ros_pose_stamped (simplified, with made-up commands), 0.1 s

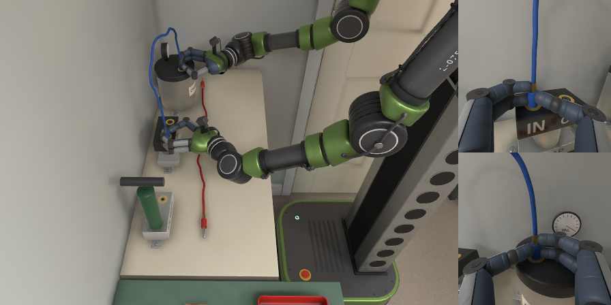R 620 -225 1026, 99 17 2, 17 -98 7, 4, tips 0 -9 124, 12 12 131, -12 13 131. L 640 25 984, 96 -27 3, -27 -96 -7, 4, tips 0 9 124, 12 -12 131, -12 -14 131. Base. Camera 455 701 1662, 1 -66 -75, -100 -1 0
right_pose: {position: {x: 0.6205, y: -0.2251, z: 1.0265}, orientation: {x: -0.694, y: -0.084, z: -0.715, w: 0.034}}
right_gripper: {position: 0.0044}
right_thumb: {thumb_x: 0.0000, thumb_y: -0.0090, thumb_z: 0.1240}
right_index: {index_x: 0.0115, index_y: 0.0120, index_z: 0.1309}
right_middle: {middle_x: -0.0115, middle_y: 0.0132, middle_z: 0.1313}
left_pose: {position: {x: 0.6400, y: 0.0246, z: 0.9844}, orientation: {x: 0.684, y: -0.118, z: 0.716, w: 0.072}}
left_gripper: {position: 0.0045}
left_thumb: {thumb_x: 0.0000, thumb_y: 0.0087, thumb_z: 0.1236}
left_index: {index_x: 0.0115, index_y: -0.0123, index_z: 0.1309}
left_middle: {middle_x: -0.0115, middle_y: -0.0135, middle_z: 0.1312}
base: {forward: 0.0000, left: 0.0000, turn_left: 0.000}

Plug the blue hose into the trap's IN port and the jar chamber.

right_pose: {position: {x: 0.6186, y: -0.2250, z: 1.0204}, orientation: {x: -0.699, y: -0.083, z: -0.710, w: 0.035}}
right_gripper: {position: 0.0000}
right_thumb: {thumb_x: 0.0000, thumb_y: 0.0094, thumb_z: 0.1096}
right_index: {index_x: 0.0115, index_y: -0.0082, index_z: 0.1167}
right_middle: {middle_x: -0.0115, middle_y: -0.0080, middle_z: 0.1166}
left_pose: {position: {x: 0.6371, y: 0.0257, z: 0.9782}, orientation: {x: 0.690, y: -0.118, z: 0.710, w: 0.071}}
left_gripper: {position: 0.0000}
left_thumb: {thumb_x: 0.0000, thumb_y: -0.0095, thumb_z: 0.1100}
left_index: {index_x: 0.0115, index_y: 0.0079, index_z: 0.1171}
left_middle: {middle_x: -0.0115, middle_y: 0.0080, middle_z: 0.1164}
base: {forward: 0.0001, left: 0.0000, turn_left: 0.000}
